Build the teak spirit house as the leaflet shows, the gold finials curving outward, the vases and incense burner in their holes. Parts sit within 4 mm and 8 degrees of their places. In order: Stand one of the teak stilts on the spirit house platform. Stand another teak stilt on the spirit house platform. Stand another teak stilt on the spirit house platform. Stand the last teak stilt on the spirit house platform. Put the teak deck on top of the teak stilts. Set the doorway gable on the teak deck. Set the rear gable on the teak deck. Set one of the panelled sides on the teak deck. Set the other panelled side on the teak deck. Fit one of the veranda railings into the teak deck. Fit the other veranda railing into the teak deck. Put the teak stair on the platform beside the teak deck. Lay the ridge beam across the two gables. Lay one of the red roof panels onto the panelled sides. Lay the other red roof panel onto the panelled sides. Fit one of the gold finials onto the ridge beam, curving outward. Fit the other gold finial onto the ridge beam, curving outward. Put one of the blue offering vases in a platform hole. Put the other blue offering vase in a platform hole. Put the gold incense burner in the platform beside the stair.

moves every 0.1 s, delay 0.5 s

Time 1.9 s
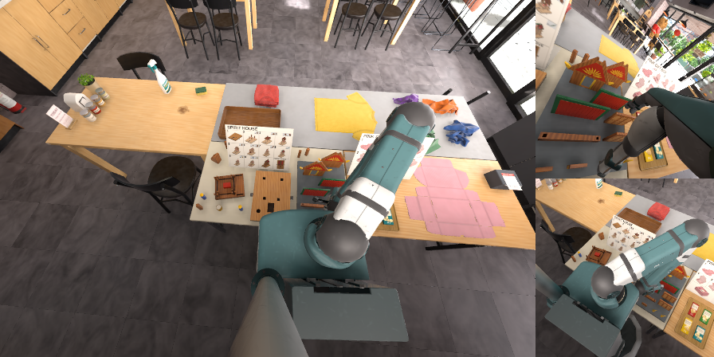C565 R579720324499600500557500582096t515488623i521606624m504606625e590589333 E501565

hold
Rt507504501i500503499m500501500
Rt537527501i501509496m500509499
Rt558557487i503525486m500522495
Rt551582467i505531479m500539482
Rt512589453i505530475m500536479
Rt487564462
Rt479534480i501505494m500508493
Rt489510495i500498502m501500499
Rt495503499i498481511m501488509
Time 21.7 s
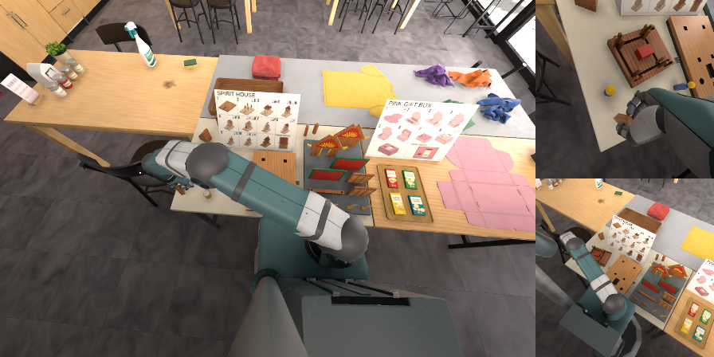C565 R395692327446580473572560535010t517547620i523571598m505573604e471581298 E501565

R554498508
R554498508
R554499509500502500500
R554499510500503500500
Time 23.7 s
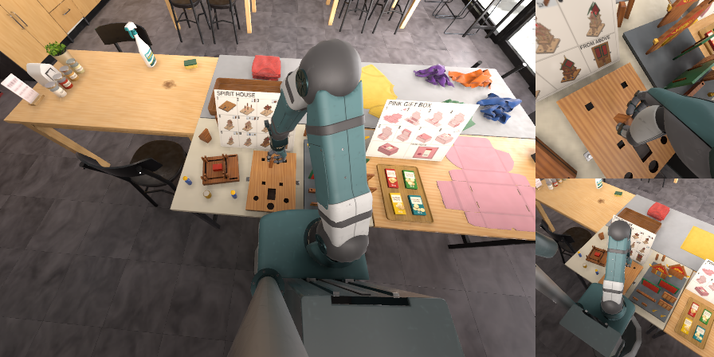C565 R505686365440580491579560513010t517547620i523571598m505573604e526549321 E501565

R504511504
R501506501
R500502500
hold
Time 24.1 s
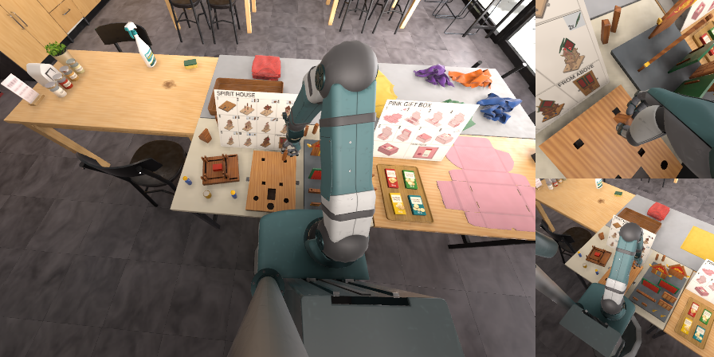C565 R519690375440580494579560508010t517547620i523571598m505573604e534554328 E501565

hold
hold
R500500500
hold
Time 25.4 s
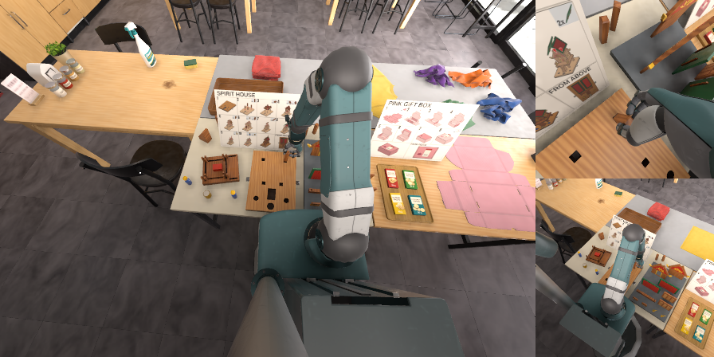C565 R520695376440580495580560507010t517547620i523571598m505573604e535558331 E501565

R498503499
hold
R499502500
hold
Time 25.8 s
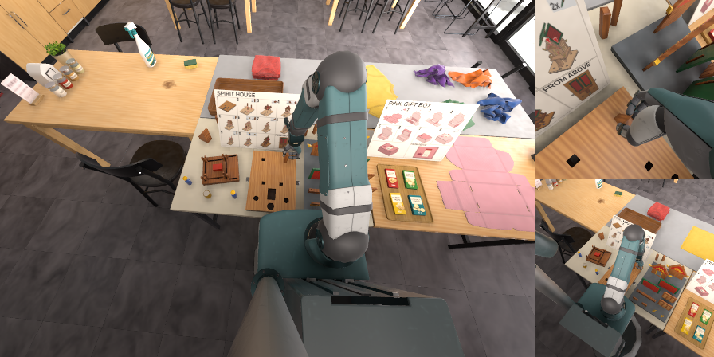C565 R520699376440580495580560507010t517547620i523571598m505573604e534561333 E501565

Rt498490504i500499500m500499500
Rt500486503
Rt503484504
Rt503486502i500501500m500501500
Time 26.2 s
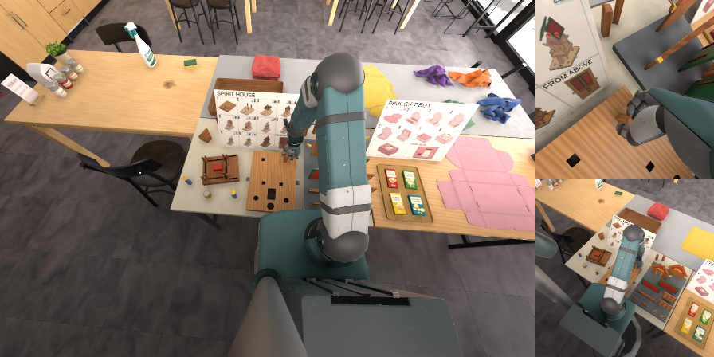C565 R519700376440580494580560508009t517547620i523570597m505573603e534561334 E501565

Rt499487501
Rt496488500
Rt496492500
Rt498497500
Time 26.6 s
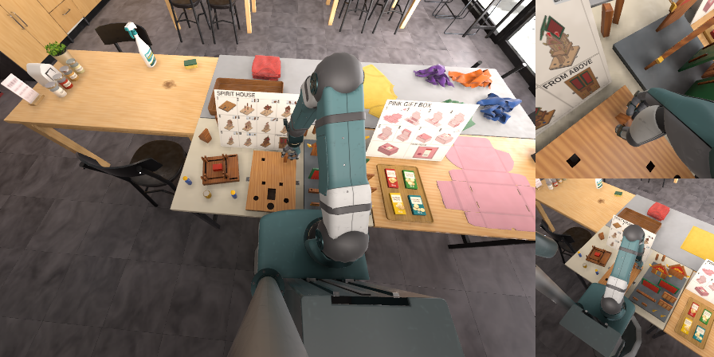C565 R519700376440580494580560507017t517539623i523569597m505572603e533562334 E501565

hold
hold
R502496500t500501500
R503491500
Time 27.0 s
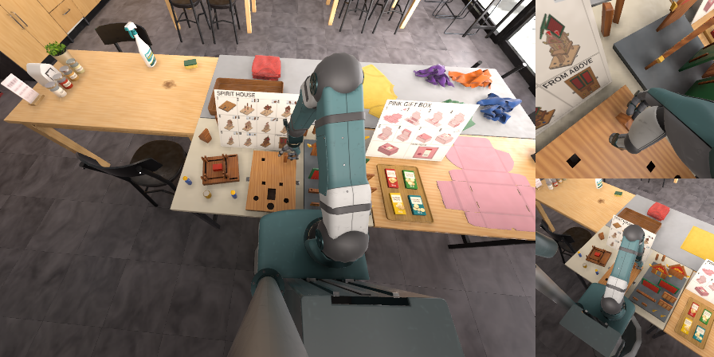C565 R519700376440580494580560508034t516523624i523570597m505573603e533562334 E501565

R503483500
R502474501
R505467506500503500500
R511464512500508500500
R520468522500513500500
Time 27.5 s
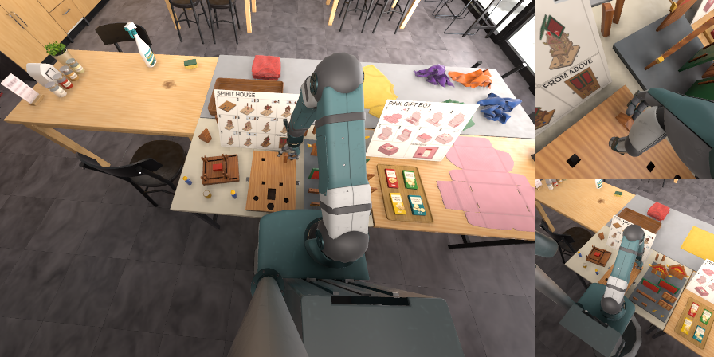C565 R520698376440580494580560508035t515522624i523570597m505573603e534560333 E501565

R528475531500516500500
R532483537500518500500
R534489539500519500500
R535493540500519500500
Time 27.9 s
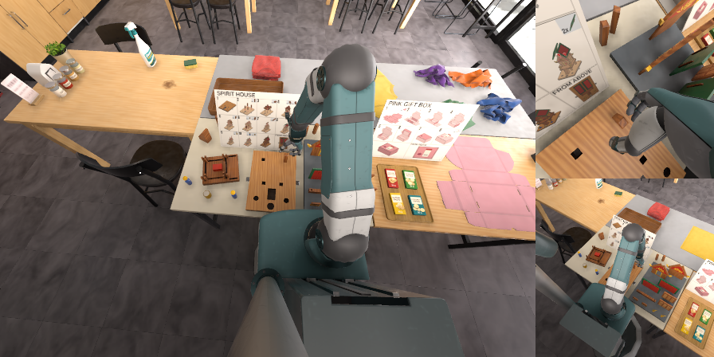C565 R521687378440580497580560505034t515522624i523570597m505573603e537552326 E501565

R535496540500518500500
R536499540500518500500
R536501540500518500500
R535505540501517500500
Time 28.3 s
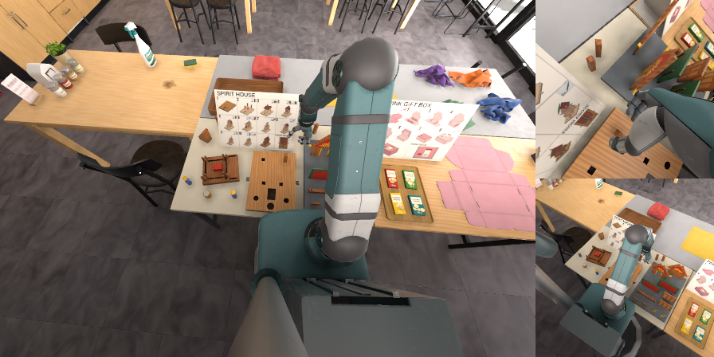C565 R536676395441580514578560482034t515522624i523570597m505573603e543553328 E501565

R534510539501517500500
R530518534501515500500
R524524527501512500500
R515524516501507500500
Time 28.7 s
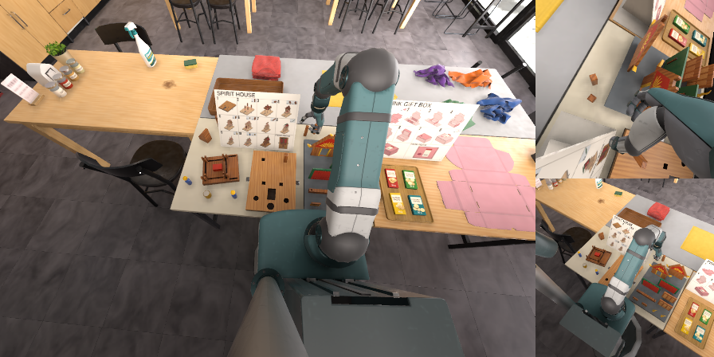C565 R550675411446580527571560463034t515522624i523570597m505573603e550563335 E501565

R507520508501504500500
R502513503
R500506500
R500502500
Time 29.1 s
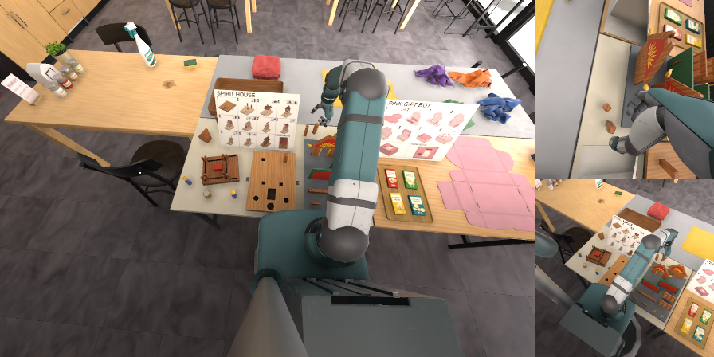C565 R564681427454580539561560448034t515522624i523570597m505573603e556580343 E501565

hold
hold
hold
hold
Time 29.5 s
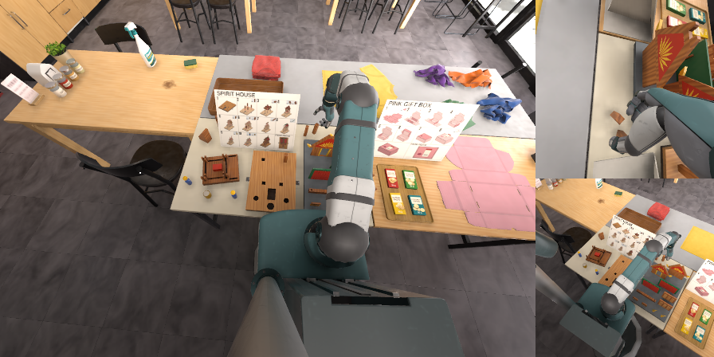C565 R567689431457580541558560445034t515522624i523570597m505573603e557586346 E501565

R499505500500499500500
R499510500500498500500
R499517500500498500500
R499522500500498500500
R500523500
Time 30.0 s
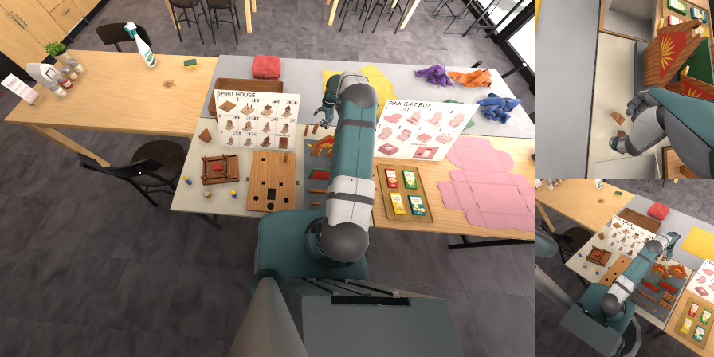C565 R567689431457580542558560445034t515522624i523570597m505573603e557586346 E501565

R500520500
R499514501
R498508502
R498504501500499500500
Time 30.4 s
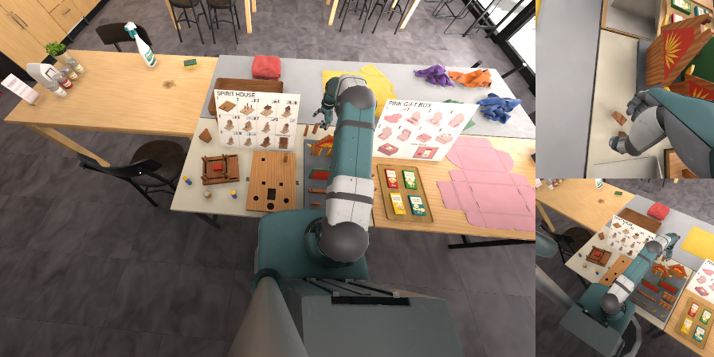C565 R566696431455580540559560447034t515522624i523570597m505573603e557591347 E501565

hold
hold
hold
Rt500507500
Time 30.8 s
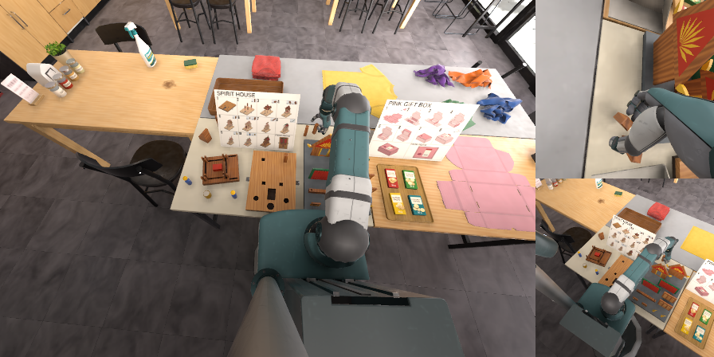C565 R566702431455580540559560447034t515522624i523570597m505573603e557596348 E501565

Rt499510500
Rt500516497
Rt501517496
Rt502517495
Rt502514496
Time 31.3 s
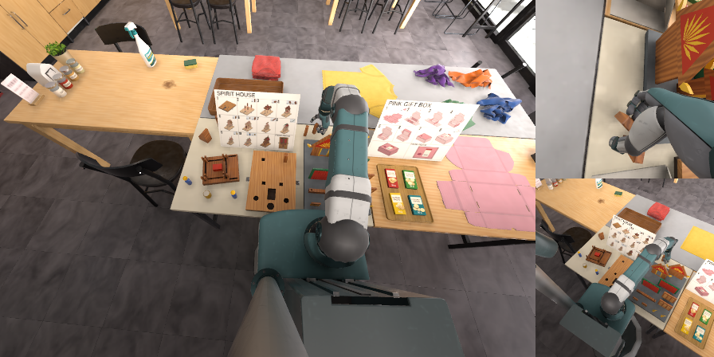C565 R566703431455580540560560447034t515522624i523570597m505573603e557597348 E501565

Rt502512496
Rt502512496
Rt502513495m500499500
Rt503514494
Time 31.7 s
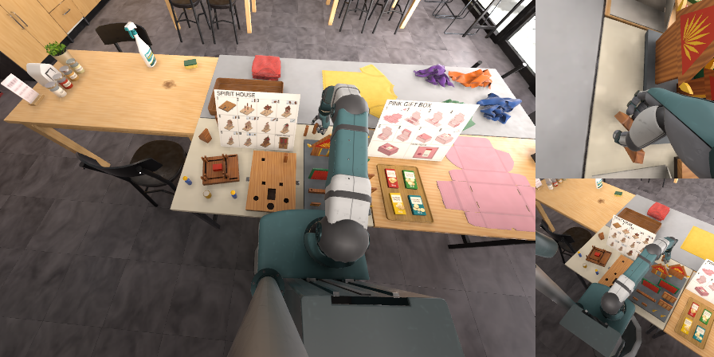C565 R566703431455580540560560447017t516540621i523570597m505573603e557597348 E501565

Rt503516492i500498500
Rt503518490
R500500500t502518489
R500496500
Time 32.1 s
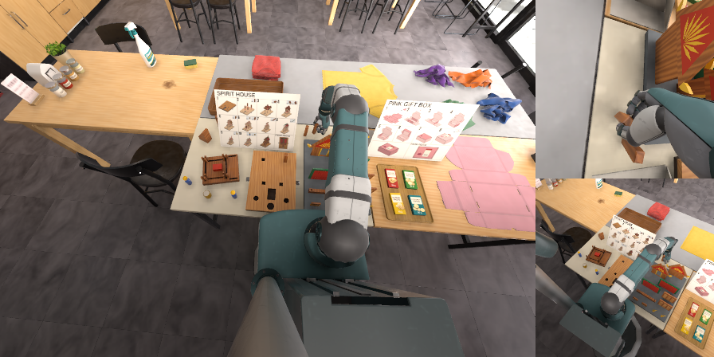C565 R566702431455580540560560447010t517548620i523572597m505574603e557597348 E501565

R500490500
R500485500
R500484500
R501488500
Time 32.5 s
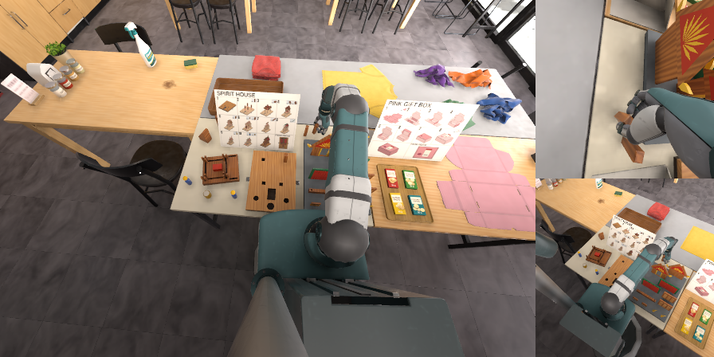C565 R566702431455580540560560447009t518549620i523572597m505575603e557596348 E501565

R500494500
hold
hold
hold
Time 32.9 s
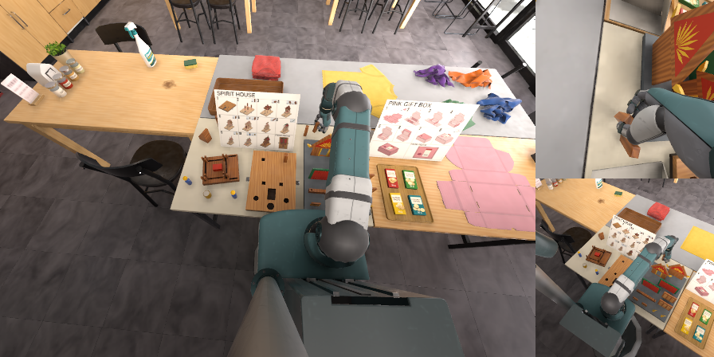C565 R566697431455580540560560447010t518550619i523573597m505575603e557592347 E501565

R501494500
R500487499
R499477498500499500500
R496468495
R492461489500497500500
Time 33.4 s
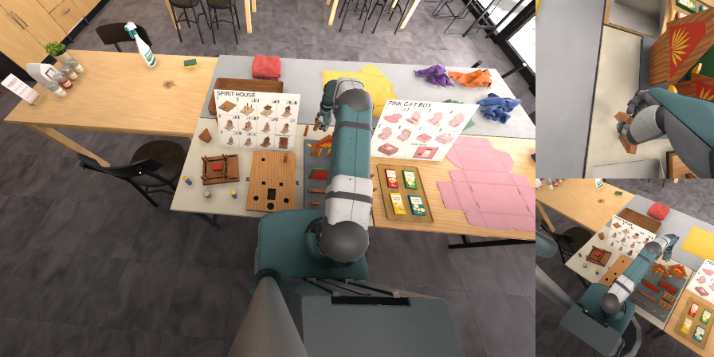C565 R566695431455580540560560447010t518550619i523573597m505575603e557591347 E501565

R487461482500495500500
R481469474499494500500
R475480468499493500500
R471492464500492500500
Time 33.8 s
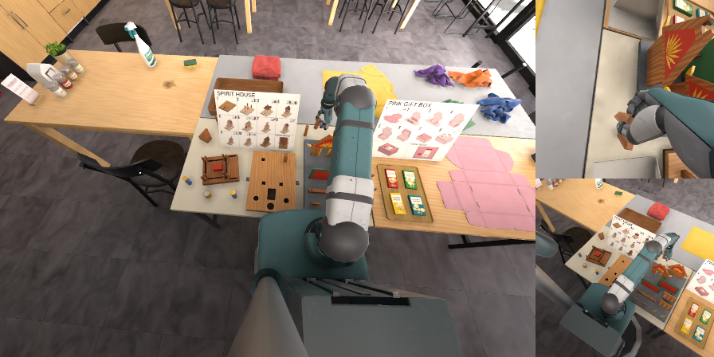C565 R565688430455580540560560448010t518550619i523573597m505575603e556583345 E501565

R470501460499491500500
R470505458499490500500
R471506458499490500500
R472506457499490500500
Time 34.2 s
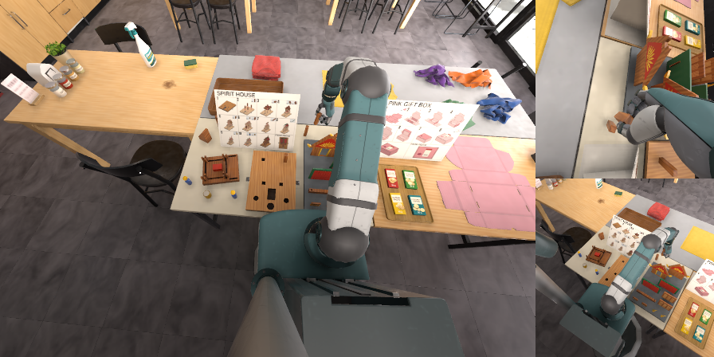C565 R558673421452580537564560452009t518550619i523573597m505575603e552565337 E501565

R473506456499489500500
R474506455500489500500
R474506455500490500500
R475505455499489500500
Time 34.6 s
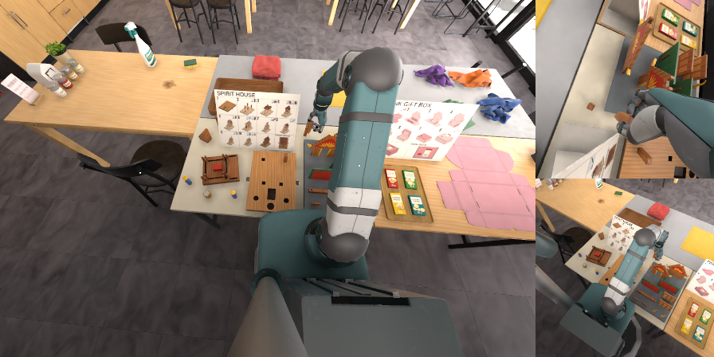C565 R545673403447580530570560462009t518550619i523573597m505575603e546554328 E501565

R476505455499488500500
R477506455499488500500
R477507454499488500500
R477510455500487500500
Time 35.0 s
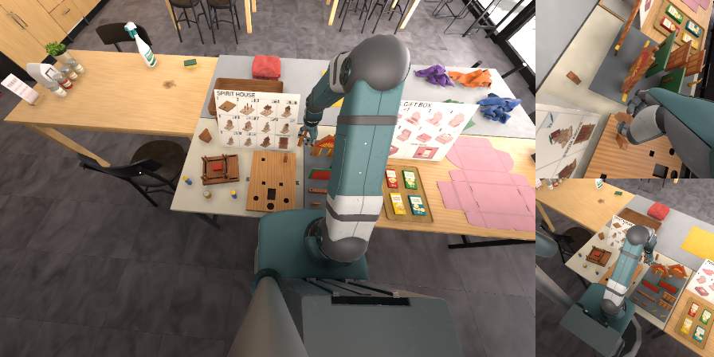C565 R533676383443580521575560473009t518550619i523573597m505575603e541546321 E501565

R478514457500487500500
R482518463500488500500
R486522472499490500500
R492520483499494500500
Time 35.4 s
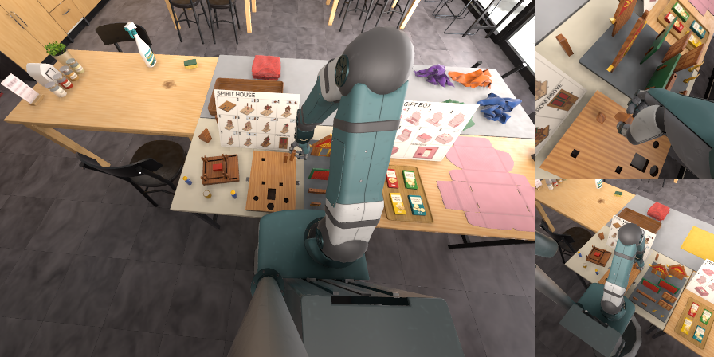C565 R523679363441580511579560487009t518550619i523573597m505575603e536542314 E501565

R496516493500497500500
R499510498
R500505500
R500502500
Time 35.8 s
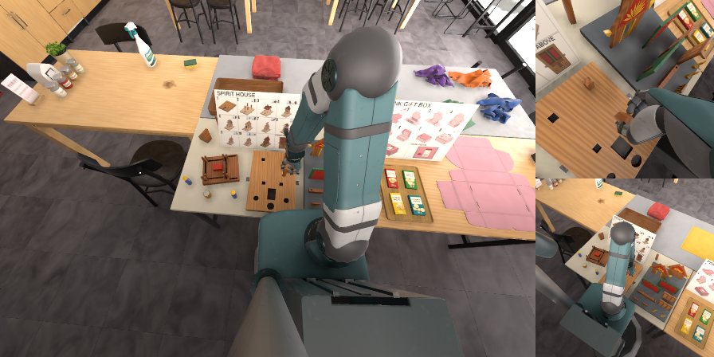C565 R514685345440580500580560502009t518550619i523573597m505575603e529543315 E501565

R500501500
hold
hold
hold
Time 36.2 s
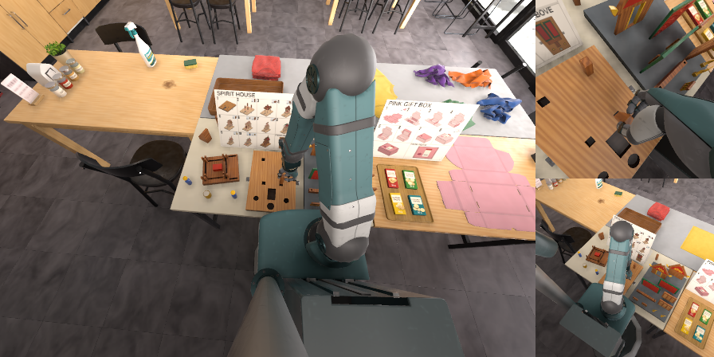C565 R512692341440580497580560505009t518550619i523573597m505575603e527547318 E501565

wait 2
R501503499
R502507499499500500500
R502510499
R501510500
R500510500
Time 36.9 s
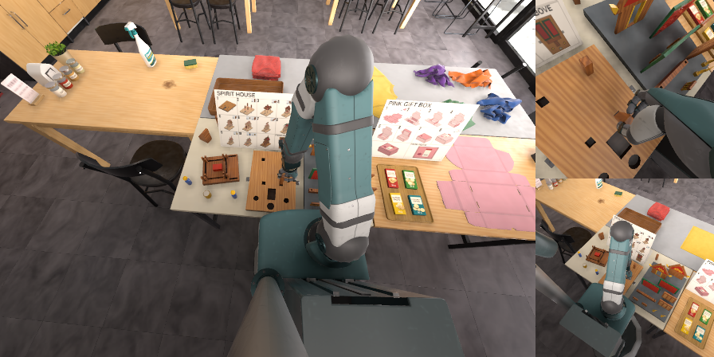C565 R512692341440580497580560505009t518550619i523573597m505575603e527547319 E501565

R499509500500499500500
R498508499
R498506499
hold
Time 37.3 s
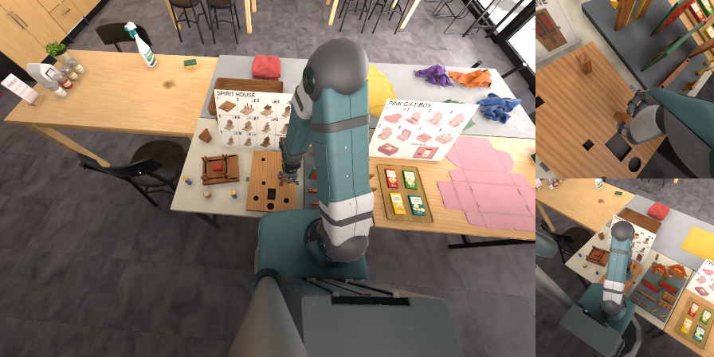C565 R513696341440580496580560504009t518550619i523573597m505575603e526550322 E501565

hold
hold
Rt498484505i500499500m500499500
Rt502485504
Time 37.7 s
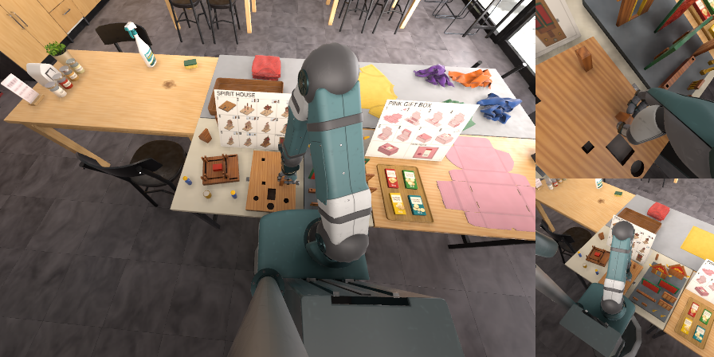C565 R512699341440580495580560505009t518550619i523573596m505575603e525553324 E501565

Rt504483504
Rt502486502i500501500m500501500
R500500500t497487501
Rt495487501
Rt496493500
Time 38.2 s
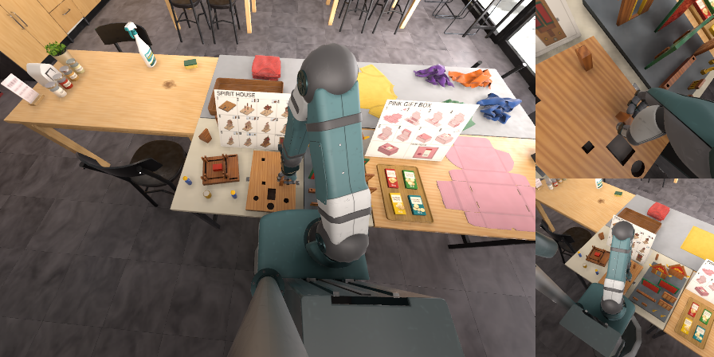C565 R512699341440580495580560505017t517541622i523572596m505574603e525553325 E501565

Rt498497500
hold
hold
R502496500
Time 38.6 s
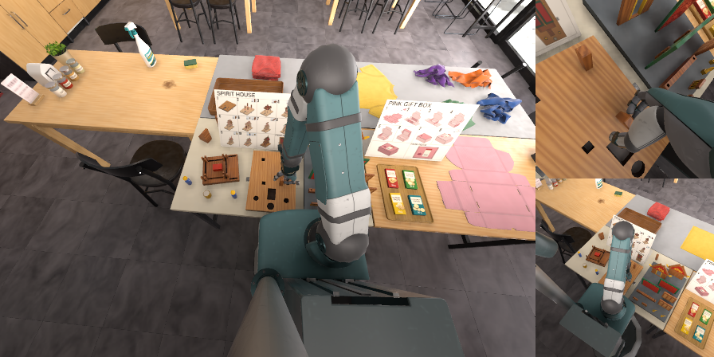C565 R512700341440580495580560505034t517525624i523573596m505575603e525553325 E501565

R503491500
R503483500
R502475502
R504471509500501500500
R507472519500502500500
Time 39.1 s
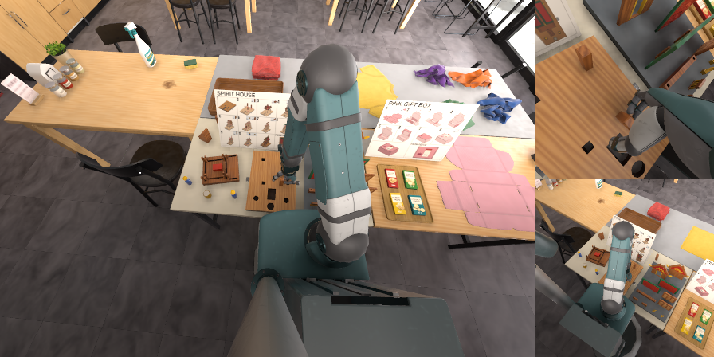C565 R513699341440580495580560505037t515522624i523573596m505575603e525552324 E501565

R512475532500503500500
R515477542500504500500
R517479548500504500500
R518481549500503500500
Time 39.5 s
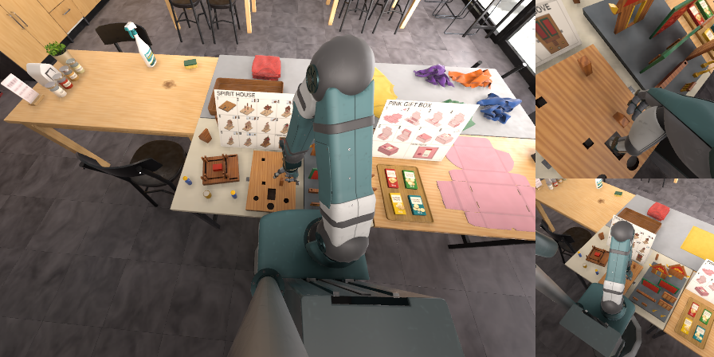C565 R514689343440580496580560505037t515522624i523573596m505575603e529545317 E501565

R518482549500502500500
R518482549500502500500
R519481548
R520481547501501500500
